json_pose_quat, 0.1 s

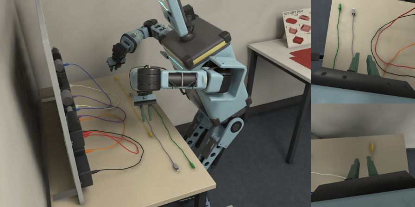R 366 -553 119, 13 -55 -82, -98 -20 -2, 22. L 353 80 115, 10 56 -82, 98 -18 0, 23. Base. Camera 743 1298 1007, -29 -80 -53, -93 36 -3
{"right": {"position": [0.366, -0.553, 0.119], "rotation": [0.181, 0.737, -0.606, 0.237], "gripper": 0.022}, "left": {"position": [0.353, 0.080, 0.115], "rotation": [0.192, -0.734, -0.609, -0.231], "gripper": 0.023}, "base": [0.000, 0.000, 0.000]}

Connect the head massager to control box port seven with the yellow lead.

{"right": {"position": [0.348, -0.596, 0.092], "rotation": [0.198, 0.698, -0.651, 0.224]}, "left": {"position": [0.340, 0.066, 0.087], "rotation": [0.205, -0.697, -0.652, -0.217]}}
